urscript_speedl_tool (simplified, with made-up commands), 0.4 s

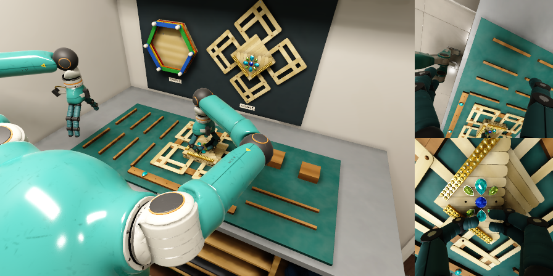R 2 655 790, 3 100 2, 92 -4 39, 15, tips 0 -16 129, 12 15 130, -12 15 130. L -442 528 793, 0 100 1, 10 -1 100, 126, tips 0 88 138, 12 -86 139, -12 -87 139. Base. Camera 1507, 1 60 80, 100 -2 0

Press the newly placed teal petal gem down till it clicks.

right: speedl(in_tool([0.000, 0.023, 0.000, -0.18, 0.00, 0.00]), a=5)
right: rq_move(225)
right: set_thumb([0.000, 0.000, 0.000])
right: set_index([0.000, 0.000, 0.000])
right: set_middle([0.000, 0.000, 0.000])
left: speedl(in_tool([0.000, 0.000, 0.000, 0.00, 0.00, 0.00]), a=5)
left: rq_move(0)
left: set_thumb([0.000, 0.000, 0.000])
left: set_index([0.000, 0.000, 0.000])
left: set_middle([0.000, 0.000, 0.000])
set_base([0.000, 0.000, 0.000])
